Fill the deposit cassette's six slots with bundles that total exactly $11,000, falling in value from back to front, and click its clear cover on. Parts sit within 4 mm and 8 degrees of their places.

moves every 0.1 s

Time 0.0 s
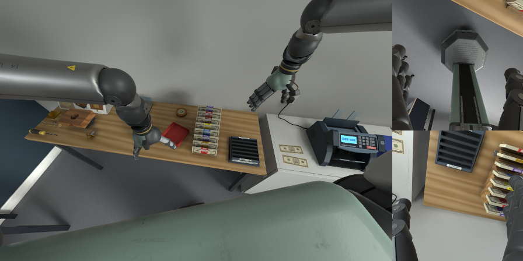C555 R575595357499600500402499481126t500425645i523574647m500574647r477574647e611500294 L456617309501600500598499519126t500576645i523426647m500426647r477426647e390519290

R499499498 L499499499
B501503499
B503510495
B505521490
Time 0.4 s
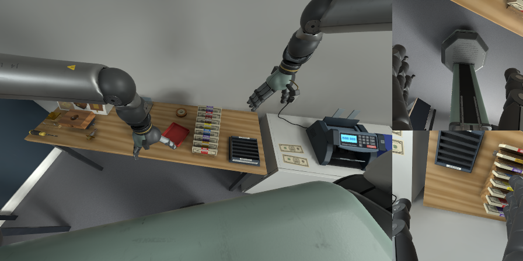C555 R575595357498600500402499481126t500425645i523574647m500574647r477574647e610500295 L456617310500600500598500519126t500576645i523426647m500426647r477426647e389519290

B508531486
B511541483
B514549479
B516555475
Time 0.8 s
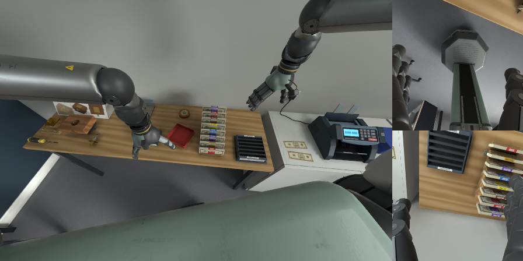C555 R574594357499600500402499481126t500425645i523574647m500574647r477574647e612500296 L455617310501600500598499519126t500576645i523426647m500426647r477426647e391520289

L500500499 B517560473
B518563472
B519564471
B519564471
